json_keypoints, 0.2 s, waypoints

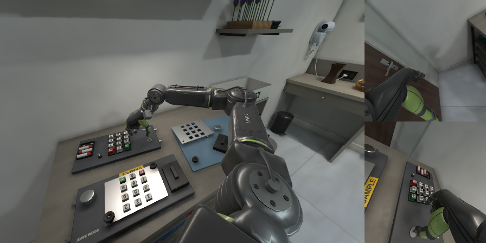R 508 -339 75, 3 -4 -100, 84 55 1, 40, tips 15 9 124, 15 85 125, 6 43 74, -10 41 66, -21 39 59. L 385 444 226, 0 0 -100, -100 0 0, 96, tips 15 12 123, 21 -106 124, 4 -106 125, -13 -107 122, -28 -104 102. Base. Head -54 35. Camera 72 -71 476, 48 -66 -58, -81 -58 0
{"right": {"points": [503.6, -334.0, 194.7, 482.8, -355.0, 74.6, 532.7, -322.2, 75.1], "thumb": [15.5, 9.3, 124.1], "index": [14.8, 84.8, 125.0], "middle": [6.1, 43.3, 74.0], "ring": [-10.1, 40.6, 65.6], "little": [-21.4, 39.4, 59.5]}, "left": {"points": [385.5, 444.7, 346.1, 327.3, 444.3, 226.2, 443.3, 444.4, 226.0], "thumb": [15.0, 12.0, 123.1], "index": [21.1, -105.6, 124.2], "middle": [4.0, -106.2, 125.3], "ring": [-12.6, -106.9, 121.5], "little": [-28.1, -104.4, 102.2]}, "base": [0.0, 0.0, 0.000], "head": [-0.948, 0.614]}

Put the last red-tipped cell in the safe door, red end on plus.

{"right": {"points": [448.7, -381.2, 194.9, 425.4, -401.4, 75.1, 479.5, -375.9, 75.2], "thumb": [15.4, 9.4, 124.1], "index": [14.8, 84.6, 125.0], "middle": [6.1, 43.3, 73.3], "ring": [-10.1, 40.7, 65.2], "little": [-21.6, 39.1, 59.4]}, "left": {"points": [385.0, 444.3, 346.4, 326.9, 444.1, 226.4, 442.9, 444.2, 226.3]}, "base": [0.0, -0.2, 0.000]}
